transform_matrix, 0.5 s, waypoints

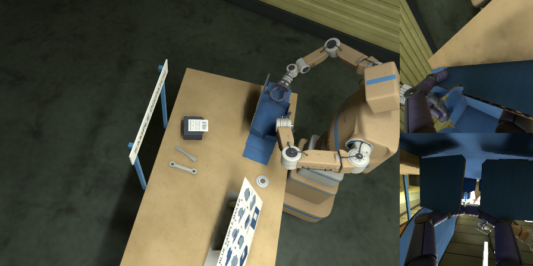R 456 -93 876, 16 96 -21, -99 16 -3, 0, tips 0 -9 130, 0 4 130. L 363 -13 833, -8 -62 -78, 32 72 -61, 61, tips 0 37 139, 0 -40 142. Base. Camera 556 1094 2525, 13 -43 -89, -92 -38 6
right matrix: -0.006 -0.987 0.163 0.456 -0.210 0.160 0.964 -0.093 -0.978 -0.029 -0.208 0.876; gripper: 0.000; thumb: 0.000 -0.009 0.130; index: 0.000 0.004 0.130
left matrix: -0.945 0.317 -0.081 0.363 0.296 0.724 -0.623 -0.013 -0.139 -0.613 -0.778 0.833; gripper: 0.061; thumb: 0.000 0.037 0.139; index: 0.000 -0.040 0.142
base: 0.000 0.000 0.000

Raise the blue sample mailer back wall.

right matrix: -0.017 -0.987 0.160 0.452 -0.209 0.159 0.965 -0.086 -0.978 -0.017 -0.209 0.866; gripper: 0.001; thumb: 0.000 0.008 0.118; index: 0.000 -0.020 0.111
left matrix: -0.947 0.309 -0.087 0.363 0.293 0.719 -0.631 -0.012 -0.132 -0.623 -0.771 0.824; gripper: 0.087; thumb: 0.000 0.063 0.141; index: 0.000 -0.040 0.141
